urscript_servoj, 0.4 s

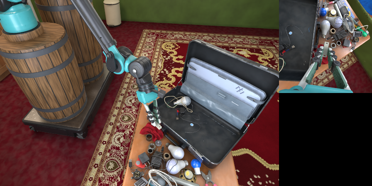R joints -71 71 145 -12 67 -153, 530 749 129, 30 31 -90, 72 -69 0, 14. Camera 1020 779 761, -71 -15 -69, -18 98 -2
servoj([-1.2410, 1.2412, 2.5301, -0.2016, 1.1619, -2.6650])
rq_move(223)

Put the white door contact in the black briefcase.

servoj([-1.3394, 1.2220, 2.5789, -0.1651, 1.1494, -2.7457])
rq_move(233)
